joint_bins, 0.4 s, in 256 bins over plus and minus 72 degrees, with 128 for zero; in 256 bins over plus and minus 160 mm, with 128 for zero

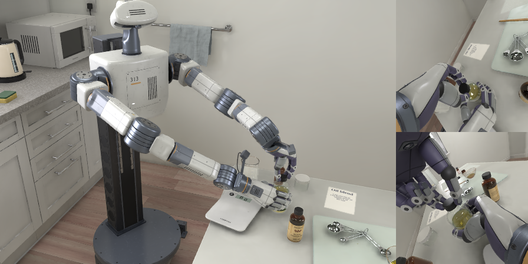R joints 77 -3 -119 48 -35 -14 -147, 715 185 69, 13 90 -42, 99 -14 0, 47, tips 16 15 124, 21 75 125, 5 78 125, -12 80 121, -27 74 109. L joints 76 1 -56 37 19 -110 105, 714 176 144, 0 0 -100, -10 -100 0, 26, tips 15 -25 124, 24 -66 125, 7 -67 125, -10 -40 66, -21 -39 59. Torso joints 638. Base. Camera 1339 -783 844, -67 60 -44, 66 75 2

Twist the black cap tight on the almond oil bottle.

128 128 128 128 128 128 128 85 128 128 128 128 128 128 128 128 128 128 128 128 128 128 128 119 154 122 176 139 148 85 22 129 113 123 127 134 126 127 134 125 128 128 126 128 128 126 127 128 128 128
